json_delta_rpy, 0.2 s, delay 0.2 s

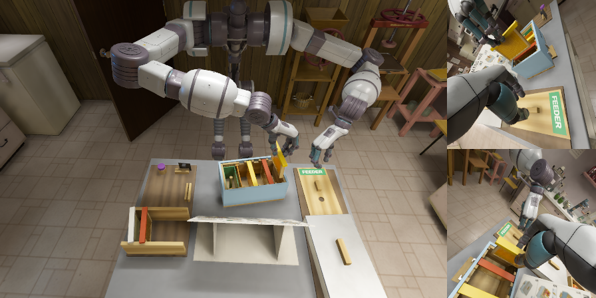R 598 161 252, 9 1 -100, -14 99 -1, 15, tips 21 38 155, 30 73 155, 6 74 154. L 568 365 151, 22 14 -97, -47 88 2, 31, tips 21 -32 153, 30 -84 155, 6 -84 154. Base. Camera 1238 -71 954, -68 0 -73, 1 100 0

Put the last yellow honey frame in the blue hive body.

{"right": {"position": {"x": -0.5, "y": -0.2, "z": -0.9}, "grip": 0.00}}
